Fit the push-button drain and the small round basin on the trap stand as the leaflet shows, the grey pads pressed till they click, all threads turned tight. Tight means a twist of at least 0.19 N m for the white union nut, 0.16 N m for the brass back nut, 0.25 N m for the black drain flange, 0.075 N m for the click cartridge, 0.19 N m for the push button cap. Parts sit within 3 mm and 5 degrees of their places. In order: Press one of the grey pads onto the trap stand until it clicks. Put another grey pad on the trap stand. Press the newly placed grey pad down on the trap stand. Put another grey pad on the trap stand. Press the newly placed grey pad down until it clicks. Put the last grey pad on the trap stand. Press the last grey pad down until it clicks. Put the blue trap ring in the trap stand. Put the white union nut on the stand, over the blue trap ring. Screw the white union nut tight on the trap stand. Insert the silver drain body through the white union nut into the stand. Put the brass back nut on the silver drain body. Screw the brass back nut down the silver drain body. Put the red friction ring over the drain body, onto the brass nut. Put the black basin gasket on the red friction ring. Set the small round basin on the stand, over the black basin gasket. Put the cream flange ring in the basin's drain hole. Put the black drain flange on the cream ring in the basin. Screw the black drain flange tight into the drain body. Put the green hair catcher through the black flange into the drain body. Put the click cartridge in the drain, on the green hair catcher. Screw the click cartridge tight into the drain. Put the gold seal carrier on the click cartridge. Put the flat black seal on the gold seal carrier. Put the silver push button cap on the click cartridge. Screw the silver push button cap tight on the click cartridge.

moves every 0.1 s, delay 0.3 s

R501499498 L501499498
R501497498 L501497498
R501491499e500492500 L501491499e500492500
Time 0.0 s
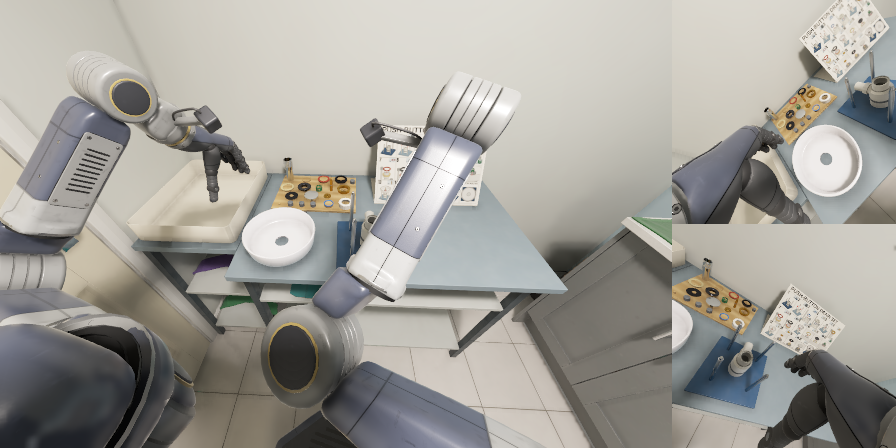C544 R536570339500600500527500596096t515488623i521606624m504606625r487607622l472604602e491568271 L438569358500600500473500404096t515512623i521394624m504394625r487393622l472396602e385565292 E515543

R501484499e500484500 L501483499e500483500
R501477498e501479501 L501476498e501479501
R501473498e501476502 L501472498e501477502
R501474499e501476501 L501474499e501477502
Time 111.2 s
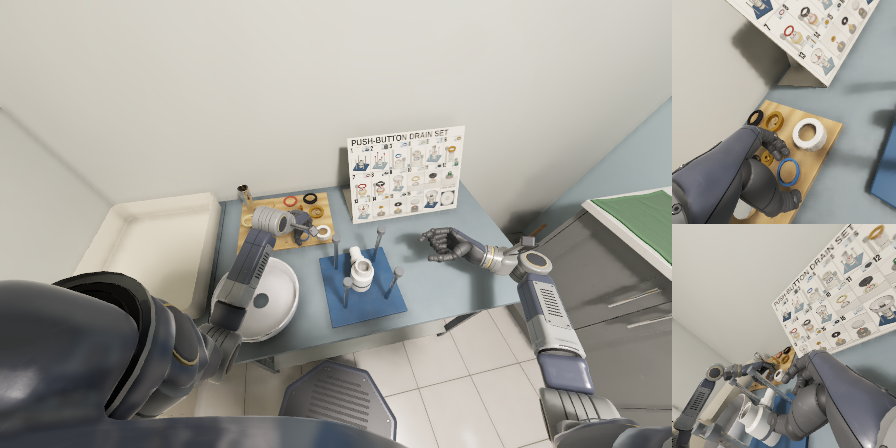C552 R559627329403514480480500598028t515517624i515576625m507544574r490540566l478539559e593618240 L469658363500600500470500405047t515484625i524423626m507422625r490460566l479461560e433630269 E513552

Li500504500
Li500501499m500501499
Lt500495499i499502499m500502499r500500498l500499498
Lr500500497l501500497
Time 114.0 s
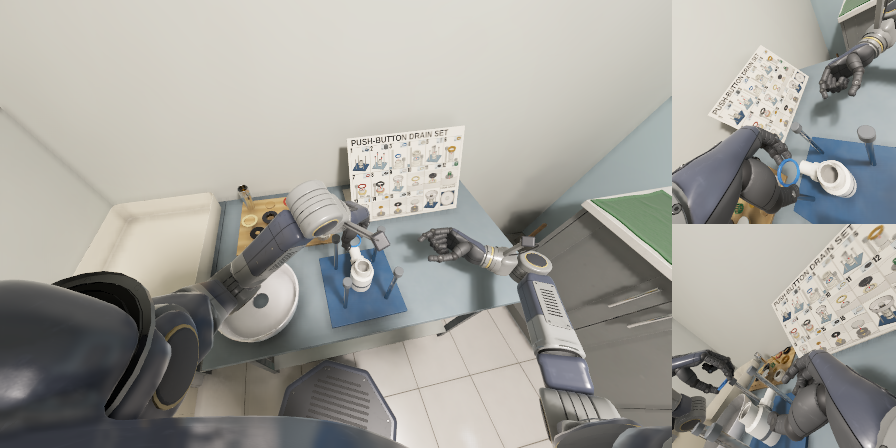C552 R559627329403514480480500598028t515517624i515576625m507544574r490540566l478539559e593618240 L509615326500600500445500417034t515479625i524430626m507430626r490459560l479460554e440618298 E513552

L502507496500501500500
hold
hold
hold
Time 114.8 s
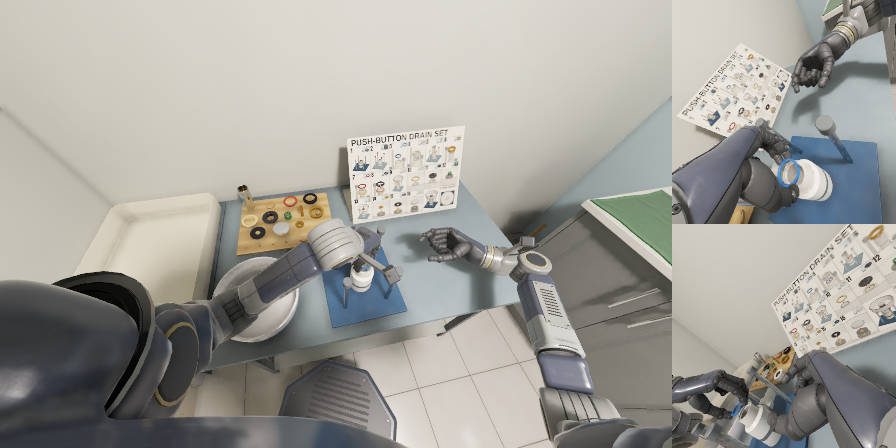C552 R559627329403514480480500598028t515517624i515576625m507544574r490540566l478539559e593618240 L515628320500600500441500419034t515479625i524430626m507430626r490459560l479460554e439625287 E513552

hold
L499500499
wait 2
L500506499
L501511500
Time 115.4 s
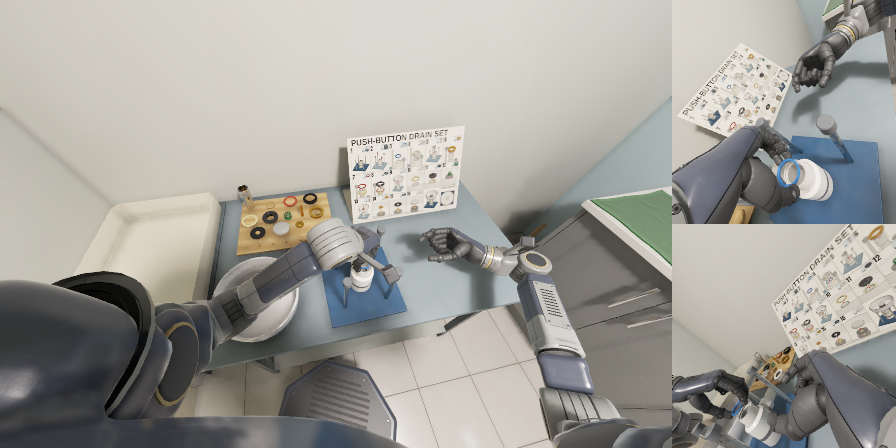C552 R559627329403514480480500598028t515517624i515576625m507544574r490540566l478539559e593618240 L515628321500600500441500419034t515479625i524430626m506430625r490458559l478460554e439625287 E513552

L501508499
hold
L499500499
hold
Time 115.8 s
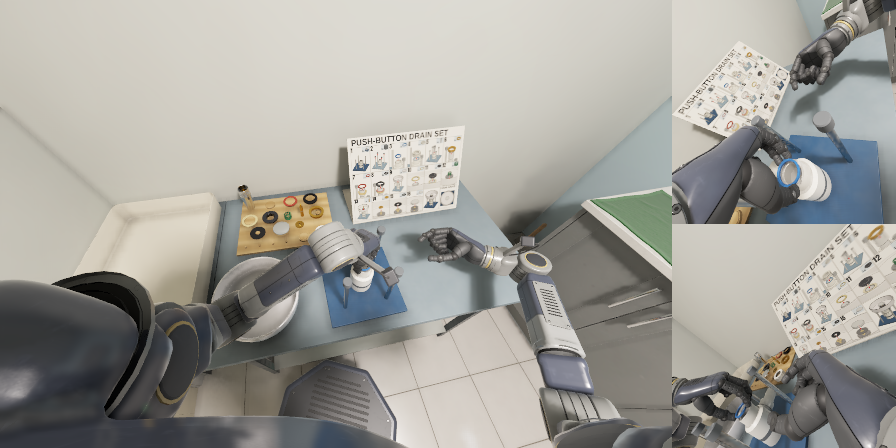C552 R559627329403514480480500598028t515517624i515576625m507544574r490540566l478539559e593618240 L515631321500600500441500419034t515479625i524430626m506431625r490458559l478460554e439626284 E513552

Lt499495499i500502500m500502500
Lt500498500i500501500m500501500
Lt500501500i500499500m500499500
Lt500502500i500498500m500498500
Lt500503500i500496500m500496500
Lt500504500i500495500m500495500
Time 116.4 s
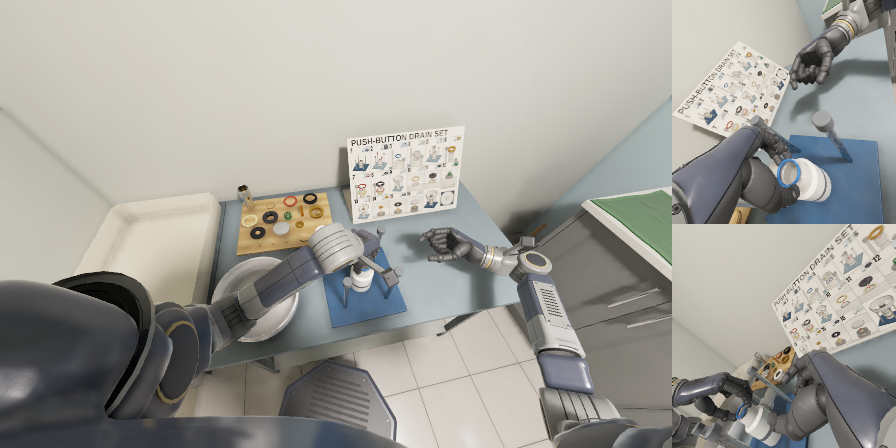C552 R559627329403514480480500598028t515517624i515576625m507544574r490540566l478539559e593618240 L515631321500600500441500419034t515480625i524430626m506430625r490458559l478460554e439626284 E513552

Lt500505500i500492500m500493501r500501503l500500502
Li500494500r500501504l500501504
Lr500501505
Lm500498500r500501503l501501503
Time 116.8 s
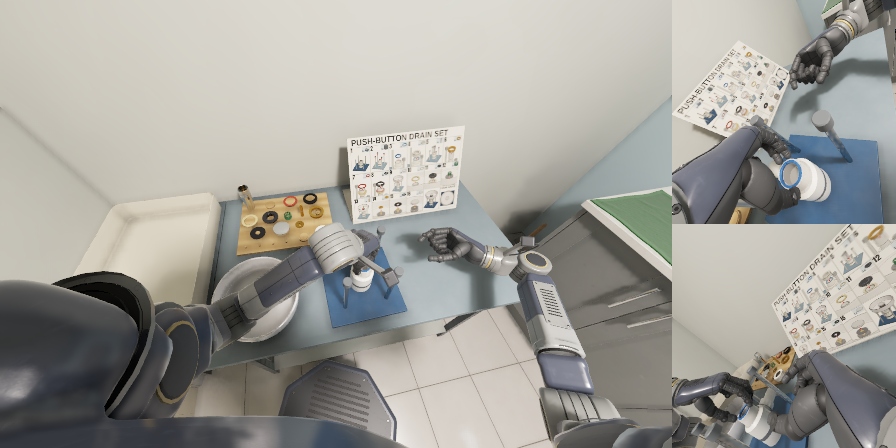C552 R559627329403514480480500598028t515517624i515576625m507544574r490540566l478539559e593618240 L515631321500600500441500419041t515483625i524426626m506427625r490458559l478460554e438626284 E513552

Lr500500502
Lr500500502l501500501
Lt500499500l500500501
hold
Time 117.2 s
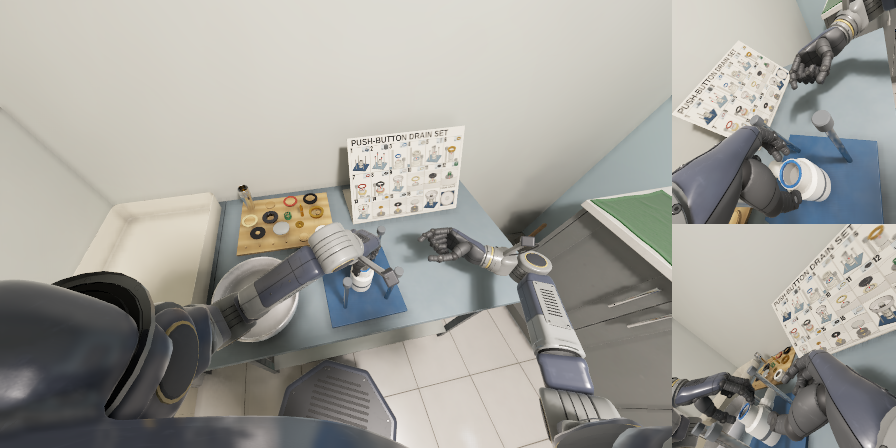C552 R559627329403514480480500598028t515517624i515576625m507544574r490540566l478539559e593618240 L515631321500600500441500419051t515486625i524420626m506421625r490460564l479461559e438626284 E513552

hold
L493488502500501500500
L485476506500503500500t500504500i500496500m500496500
L471475513500506500500t500508500i500492500m500492500
L460482521500508500500e478495502
L461494530500507500500
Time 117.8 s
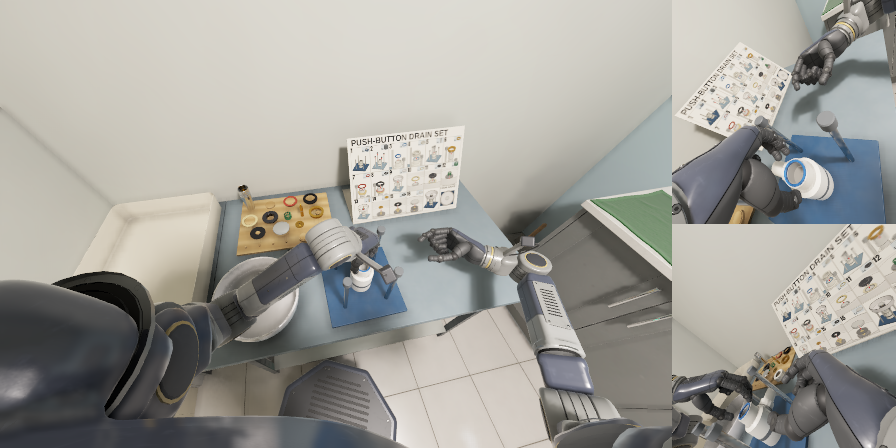C552 R559627329403514480480500598028t515517624i515576625m507544574r490540566l478539559e593618240 L513627322500600500440500420050t515486625i524420626m506421625r490459566l478461560e438625285 E513552

L468507538500506500500
L475518544500504500500
L480524548500502500500
L482527548500502500500
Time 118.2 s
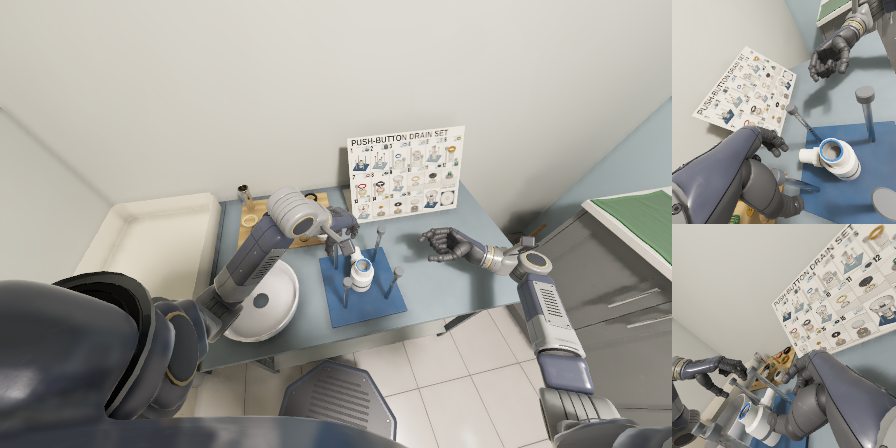C552 R559627329403514480480500598028t515517624i515576625m507544574r490540566l478539559e594618240 L499622333500600500432500426065t515493625i524413626m506413625r490459566l478461560e431623287 E513552

L483528546501502500500
L485529539
L488530530e496497504
L493532518501501500500
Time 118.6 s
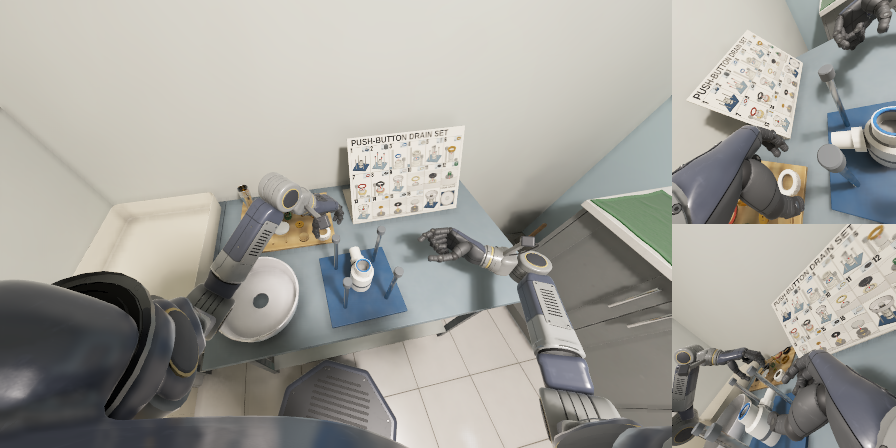C552 R559627329403514480480500598028t515517624i515576625m507544574r490540566l478539559e593618240 L490633354500600499429499430066t515494625i524413626m506413625r490459566l478461560e427622287 E513552

L497530508
L499519502
hold
hold
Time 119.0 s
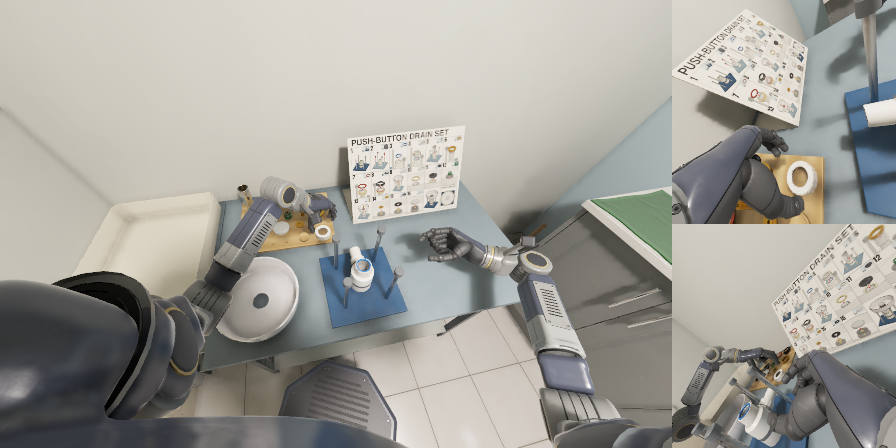C552 R559627329403514480480500598028t515517624i515576625m507544574r490540566l478539559e593618239 L486647366500600500428500431066t515494625i524413626m506413625r490459566l478461560e426620289 E513552

hold
hold
hold
L501499499
hold
